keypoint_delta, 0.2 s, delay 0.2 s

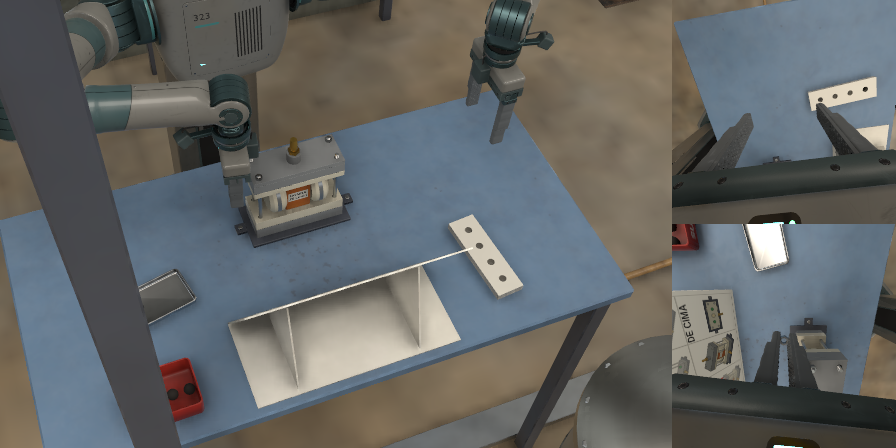R -143 1329 1032, -1 100 0, -20 0 98, 12. L 343 1301 1224, 0 100 0, 36 0 -93, 98. Base. Camera 2420, 3 81 59, 100 -3 0

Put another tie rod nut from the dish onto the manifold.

R572477547518500519482500480 L500500500 B500500500
